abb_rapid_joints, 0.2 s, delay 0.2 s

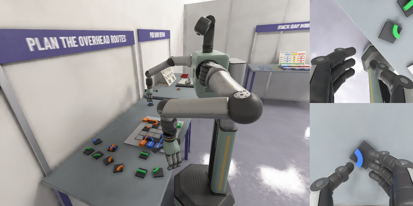R joints 84 56 -114 60 -62 14 11, 543 -534 879, 0 5 -100, 6 100 5, 26, tips 0 -23 145, 23 21 146, 0 21 147, -23 21 147. L joints 97 99 -113 130 -81 -13 -121, 277 461 963, -3 5 -100, 48 -88 -6, 25, tips 0 24 145, 23 -19 146, 0 -19 146, -23 -19 146. Torso joints 836. Base. Camera 253 1017 1550, 14 -90 -41, -99 -13 -6
T_ROB_R: MoveAbsJ [83.5,56.1,-114.3,60.2,-61.6,13.9,11.5], vmax, fine, tool0;
T_ROB_R: g_MoveTo 26.3;
T_ROB_R: Set_thumb [0.0,-23.0,145.0];
T_ROB_R: Set_index [23.0,20.7,146.1];
T_ROB_R: Set_middle [0.0,21.0,146.7];
T_ROB_R: Set_ring [-23.0,21.0,146.5];
T_ROB_L: MoveAbsJ [97.0,99.2,-113.2,130.4,-81.0,-12.8,-120.6], vmax, fine, tool0;
T_ROB_L: g_MoveTo 25.5;
T_ROB_L: Set_thumb [0.0,24.4,144.5];
T_ROB_L: Set_index [23.0,-18.8,146.2];
T_ROB_L: Set_middle [0.0,-18.8,146.2];
T_ROB_L: Set_ring [-23.0,-18.8,146.2];
Set_torso [835.6];
Set_base [0.0,0.0,0.0];

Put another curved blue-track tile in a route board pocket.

T_ROB_R: MoveAbsJ [82.8,56.3,-113.2,60.1,-61.7,13.0,11.2], vmax, fine, tool0;
T_ROB_R: g_MoveTo 26.7;
T_ROB_R: Set_thumb [0.0,-22.9,145.1];
T_ROB_R: Set_index [23.0,21.5,146.1];
T_ROB_R: Set_middle [0.0,20.6,146.8];
T_ROB_R: Set_ring [-23.0,21.4,146.5];
T_ROB_L: MoveAbsJ [97.0,99.2,-113.2,130.4,-81.0,-12.7,-120.6], vmax, fine, tool0;
T_ROB_L: g_MoveTo 25.2;
T_ROB_L: Set_thumb [0.0,22.4,144.5];
T_ROB_L: Set_index [23.0,-20.8,146.2];
T_ROB_L: Set_middle [0.0,-20.8,146.2];
T_ROB_L: Set_ring [-23.0,-20.8,146.2];
